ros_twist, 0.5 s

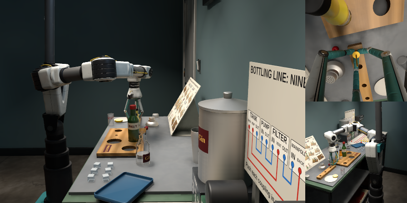R 485 -44 50, -1 0 -100, -74 67 0, 7, tips 0 -10 197, 8 5 198, -9 5 198. Base. Camera 616 -1605 481, -2 98 -19, 100 2 -2

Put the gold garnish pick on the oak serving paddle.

twist: {linear: {x: -0.001, y: 0.001, z: 0.166}, angular: {x: 0.00, y: 0.00, z: 0.00}}
gripper: {position: 0.000}
thumb: {thumb_x: 0.000, thumb_y: 0.000, thumb_z: 0.000}
index: {index_x: 0.000, index_y: 0.000, index_z: 0.000}
middle: {middle_x: 0.000, middle_y: 0.000, middle_z: 0.000}
cmd_vel: {linear: {x: 0.000, y: 0.000}, angular: {z: 0.000}}
